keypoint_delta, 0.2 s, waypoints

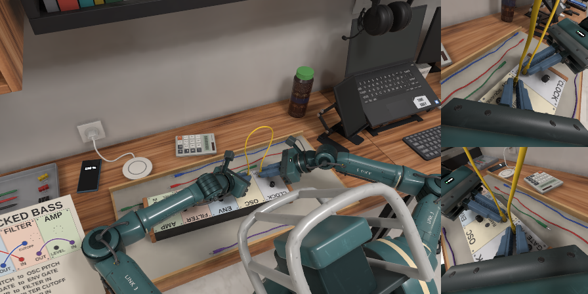R 145 832 701, -82 55 17, 21 0 98, 8. L 84 832 680, 55 56 62, 75 -1 -66, 8. Base. Camera 919, 0 71 70, 100 0 0

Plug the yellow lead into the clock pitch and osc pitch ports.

R500500500497500485503500515 L500500500511500490489500510 B500500500
